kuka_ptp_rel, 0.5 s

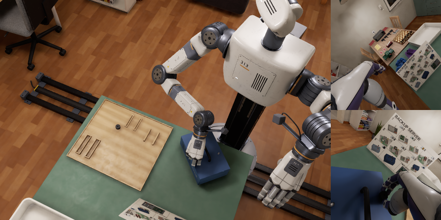R joints 25 31 -67 121 5 -74 52, 406 -26 113, 4 2 -100, 92 39 5, 13, tips 7 32 122, 25 61 124, 5 60 124, -10 42 56, -22 42 51. L joints 109 54 -66 104 82 -102 47, 523 259 602, 0 0 -100, -100 0 0, 96, tips 15 12 123, 21 -106 124, 4 -106 125, -13 -107 122, -28 -104 102. Torso joints 783. Base. Camera 954 171 1487, -42 -30 -86, -62 79 3

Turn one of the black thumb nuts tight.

R: PTP_REL {A1 -4.85, A2 -10.26, A3 1.68, A4 -2.97, A5 -14.88, A6 -18.31, A7 16.00}
R: GRIP(0.0)
R: SET_thumb({thumb_x -4.5, thumb_y -0.6, thumb_z 0.7})
R: SET_index({index_x -0.1, index_y -2.3, index_z -0.7})
R: SET_middle({middle_x 0.5, middle_y 2.8, middle_z 1.0})
L: PTP_REL {A1 -0.18, A2 0.22, A3 -0.01, A4 -0.06, A5 -0.03, A6 0.21, A7 -0.22}
SET_base({forward 0.1, left -0.3, turn_left -0.04})
